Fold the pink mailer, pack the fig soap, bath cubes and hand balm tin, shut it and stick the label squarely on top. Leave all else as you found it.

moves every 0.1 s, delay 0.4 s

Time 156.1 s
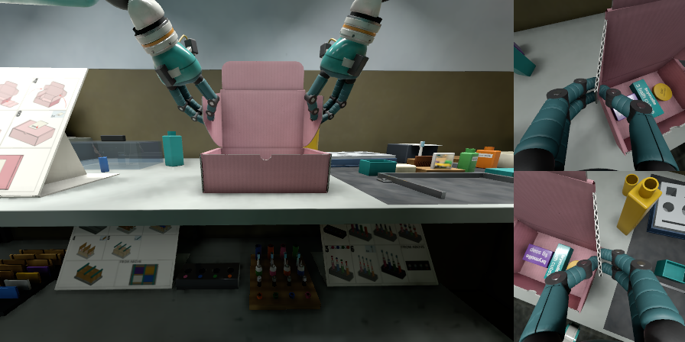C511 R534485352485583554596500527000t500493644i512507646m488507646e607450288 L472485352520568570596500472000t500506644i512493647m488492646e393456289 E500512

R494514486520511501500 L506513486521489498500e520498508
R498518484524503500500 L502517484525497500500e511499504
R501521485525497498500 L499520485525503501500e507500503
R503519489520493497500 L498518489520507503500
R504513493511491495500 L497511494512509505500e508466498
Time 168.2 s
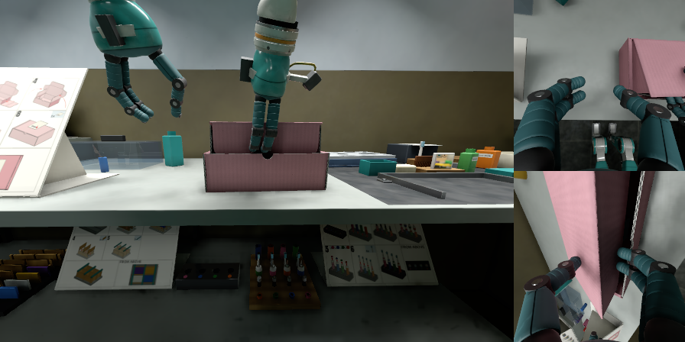C511 R501498335486585551506552415052t500464646i512534647m488533647e581433296 L454485331506588547600492502040t500529646i512472647m488472647e384427268 E500512

R499500499475500498500i500499500
R500503498481499499500i500501501
R500508498487500499500
R500512498491500499500i500502500
R501515498494500499500i500501500
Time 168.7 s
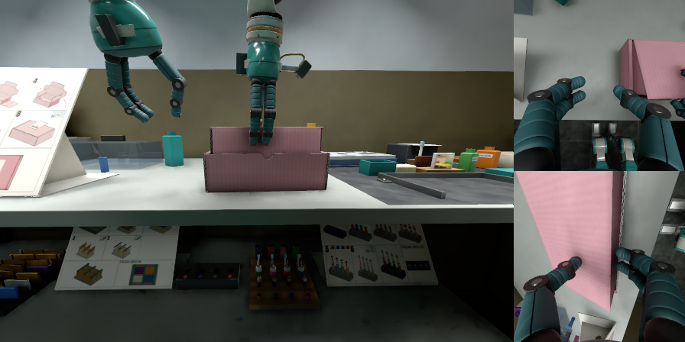C511 R501496334495599511507511401048t500467645i512531646m488533647e572436299 L454485331506588547600492502040t500529646i512472647m488472647e384427268 E500512

R501516498497500499500t500502500
R501512499t500501500
hold
Rt500499500
hold
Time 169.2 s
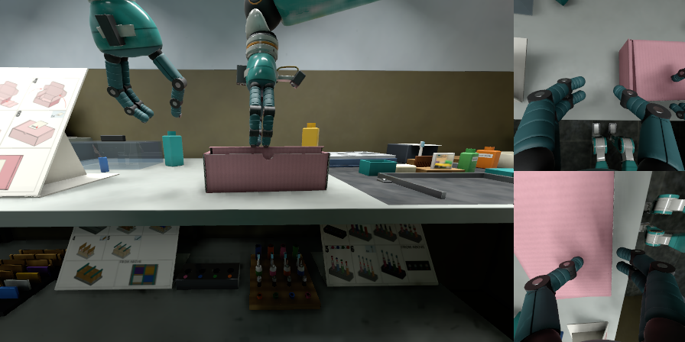C511 R501500332497600492507492401047t500469645i512533647m488533647e568441302 L454485331506588547600492502040t500529646i512472647m488472647e384427268 E500512

R500502500t500498501 L499499499499500500500t500496500i500504500m500504500
R501487500500499499500 L495491490494501502500t500488500i500512500m500512500e498501498
R503470501501496498500t500502501i500496500m500496500 L491482478488501504500t500488500i500512500m500512500e497500496
R507467502506487495500t500505500i500495500m500495500 L490477470485501505500t500487500i500513500m500512500e498499497
R511478502511479492500i500495500m500495500 L490477471486501505500t500494498i500505498m500505498e499498498
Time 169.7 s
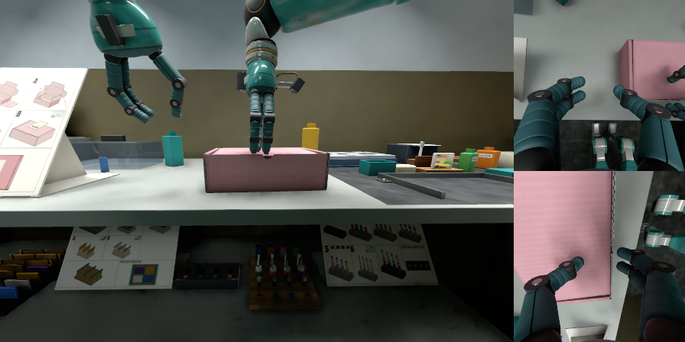C511 R501502332497600492507492401048t500468645i512533647m488533647e568441302 L454485330506588547600492502039t500529646i512472647m488473647e384427268 E500512

R513485503513475490500t500505500i500495500m500494500 L493485481490501503500t500497500i500503500m500503500
R513488503513473489500t500505500i500495500m500494500 Lt500495498i500504499m500504499
R513489503513473489500t500502500i500498500m500498500e509486492 Lt500487495i500511497m500510497
R515489503514473490500t500509497i500492498m500492498e513486491 Lt500499500i500501500m500501500
R515489502514474490500t500503499i500498499m500497499e516488491 Lt500494498i500505498m500505498
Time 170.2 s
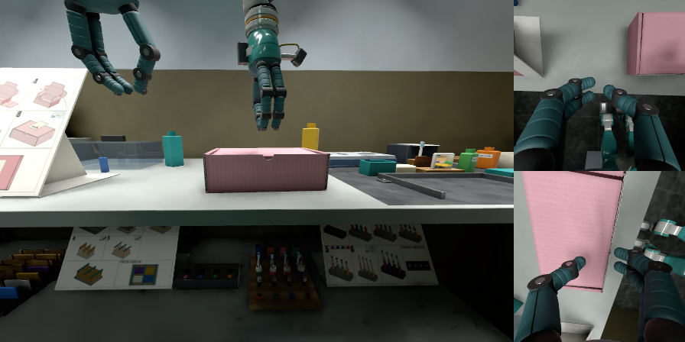C511 R505489333508599506535503406038t500472645i512528647m488528647e568433299 L449475317501596527600499500011t500514645i512486646m488486646e383427267 E500512

R515490502513474489500t500508498i500494498m500493498e518490491 Lt500506503i500496502m500497502
R514490503513474489500t500497502i500501501m500502501e518492491
R513491503512474488500e520493490
R512492502511474487500 Lm500498501
R511493502511474486500
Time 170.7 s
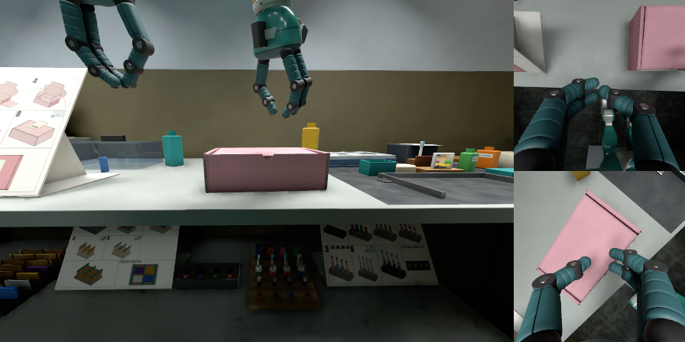C511 R513483335516591538577512438024t500480644i512521645m488521646e576426294 L449475317500597526600500500000t500507643i512492645m488492645e383426267 E500512

R509494501510475484500t500499500
R507495501509476483500
R505496501509476481500
R504497500508477480500
R502498499507479479500e502494495
